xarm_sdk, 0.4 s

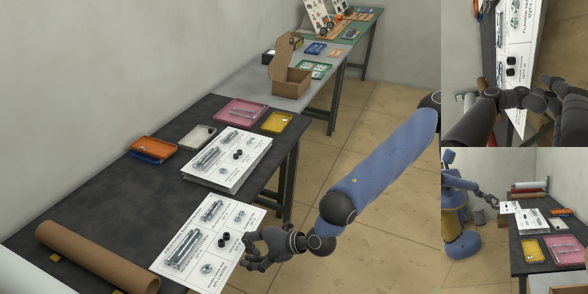R 722 -137 36, 82 26 -51, -49 -15 -86, 2, tips 0 30 122, 15 59 178, -15 51 178. Base. Camera 233 411 881, 60 -58 -55, -71 -70 -2
arm.set_servo_cartesian([721.8, -137.5, 36.3, -120.7, 0.1, -72.6])
arm.set_gripper_position(11)
arm.move_thumb(0.0, 30.4, 121.8)
arm.move_index(15.2, 58.7, 178.4)
arm.move_middle(-15.2, 51.1, 178.3)
base.move(0.0, 0.0, 0.0)

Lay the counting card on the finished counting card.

arm.set_servo_cartesian([741.8, -130.9, 39.5, -110.1, 0.4, -72.5])
arm.set_gripper_position(16)
arm.move_thumb(0.0, 29.4, 119.8)
arm.move_index(15.2, 58.9, 178.4)
arm.move_middle(-15.2, 51.2, 178.5)
base.move(-0.3, 0.1, 0.0)
